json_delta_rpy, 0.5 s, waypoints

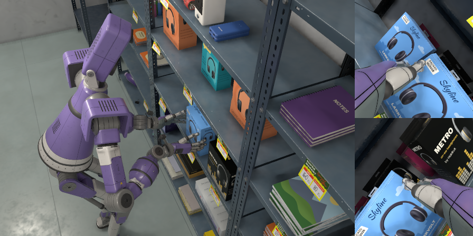R 454 -148 127, 61 77 -18, 74 -64 -22, 33, tips 68 88 87, 32 131 108, 5 140 114, -21 132 109. L 458 -83 128, 66 -73 -19, -70 -69 20, 33, tips 69 -88 86, 32 -131 109, 6 -140 115, -21 -132 110. Base. Camera -59 -1254 1467, 27 65 -71, 92 -38 0

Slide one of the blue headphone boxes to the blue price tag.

{"right": {"position": {"x": -2.2, "y": 11.3, "z": 4.1}, "rotation": {"roll": 0.5, "pitch": -0.4, "yaw": 1.7}, "grip": 0.35, "thumb": {"thumb_x": 0.2, "thumb_y": -0.2, "thumb_z": 0.1}, "index": {"index_x": 0.3, "index_y": -0.4, "index_z": 0.4}, "middle": {"middle_x": 0.0, "middle_y": -0.4, "middle_z": 0.4}, "ring": {"ring_x": -0.4, "ring_y": -0.7, "ring_z": 0.4}}, "left": {"position": {"x": -1.8, "y": -11.9, "z": 3.6}, "rotation": {"roll": -0.2, "pitch": 0.1, "yaw": -1.8}, "grip": 0.35, "thumb": {"thumb_x": 0.3, "thumb_y": 0.1, "thumb_z": 0.0}, "index": {"index_x": -0.2, "index_y": 0.0, "index_z": 0.2}, "middle": {"middle_x": 0.1, "middle_y": 0.3, "middle_z": 0.2}, "ring": {"ring_x": 0.1, "ring_y": 0.1, "ring_z": 0.4}}}
